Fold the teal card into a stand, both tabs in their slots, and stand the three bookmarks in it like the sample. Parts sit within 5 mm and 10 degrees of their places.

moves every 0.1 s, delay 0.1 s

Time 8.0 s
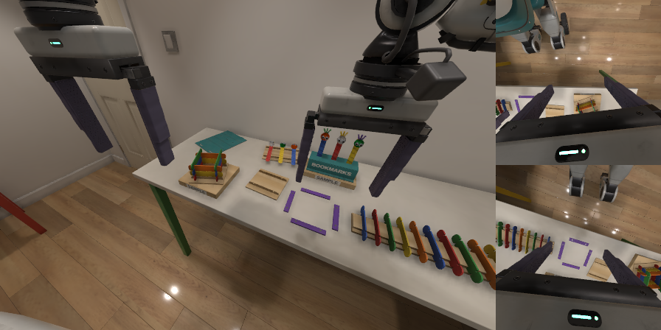C537 R544558311500600500404500529128e599501261 L450540312500600500404500528128e389490271 E517537

hold
R500497500 L500497500
R500491500e500491500 L500491500e500491500
R500483500e500482500 L500482500e500482500
R500477500e500478500 L500477500e500478500
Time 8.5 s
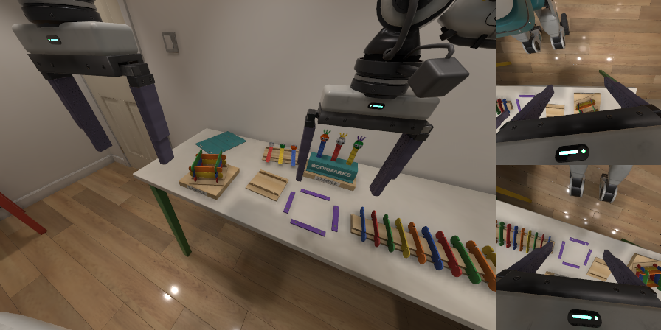C537 R545557311500600500404500529128e599501261 L450540312500600500404500528128e390489271 E517537

R500475500e499478500 L500476500e501478499
R500477500e499479500 L500477500e501479499
R500481500e500481500 L500481500e500481500
R500487500e502483501 L500487500e498483501
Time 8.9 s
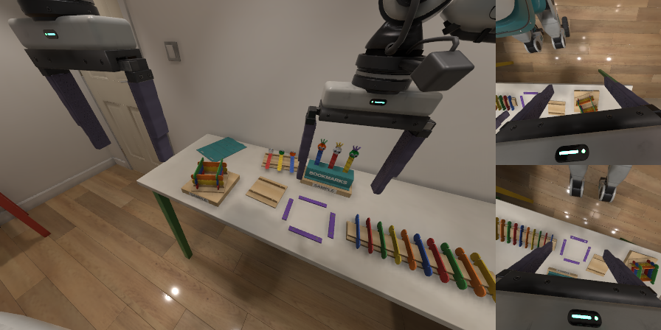C537 R545556311500600500404500529128e599502261 L450539312500600500404500528128e390490271 E517537

Re502491501
hold
R500501500
hold
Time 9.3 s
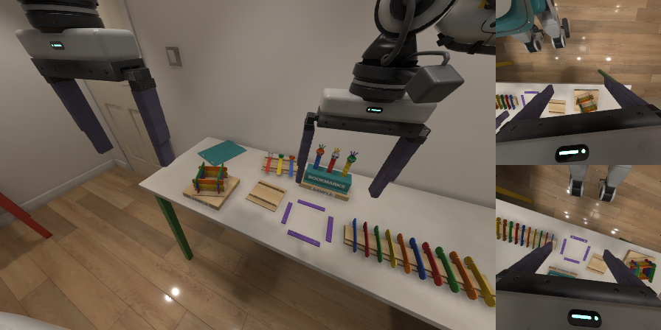C537 R544558311500600500404500529128e599502261 L450541312500600500404500528128e389490271 E517537

hold
hold
B500500504
B500500510
B500500516
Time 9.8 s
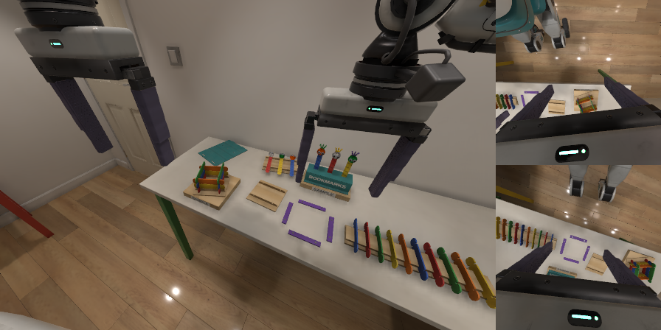C537 R544558311500600500404500529128e599502261 L450541312500600500404500528128e389490271 E517537

B501500521
B501500526
B500500532
L499500499 B500500538
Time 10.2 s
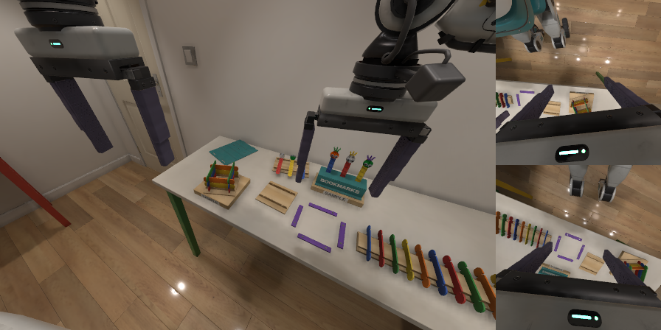C537 R544558311500600500404500529128e599502261 L450541312500600500404500528128e389490271 E517537

R499499500 L499500499 B501500543
B501500548
B501500552
B501500557
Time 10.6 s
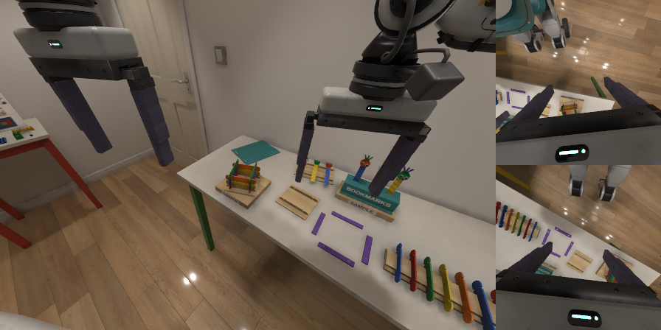C537 R544558311500600500404500529128e600502259 L450541312500600500404500528128e390490273 E517537

R499500500 B501500561
L499500500 B501500565
B501500568
B501500571
